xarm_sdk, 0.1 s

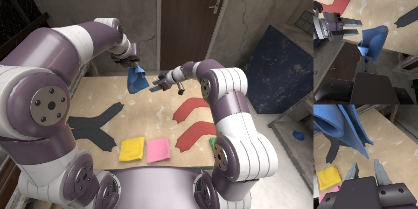R 554 17 1075, 24 71 -67, 94 -33 -1, 44. L 517 99 1247, 54 -14 -83, 5 99 -14, 8. Base. Head 0 52. Camera 18 0 1598, 62 0 -79, 0 -100 0
right.set_servo_cartesian([553.6, 17.1, 1074.6, -179.2, -48.3, 70.3])
right.set_gripper_position(398)
left.set_servo_cartesian([516.7, 98.6, 1246.8, -170.6, 32.8, -177.7])
left.set_gripper_position(70)
base.move(0.0, 0.0, 0.0)
head.move(0.0, 51.9)

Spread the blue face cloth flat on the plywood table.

right.set_servo_cartesian([557.8, 32.0, 1072.3, -179.5, -49.1, 71.0])
left.set_servo_cartesian([516.5, 98.7, 1247.0, -170.6, 32.8, -177.7])
left.set_gripper_position(75)
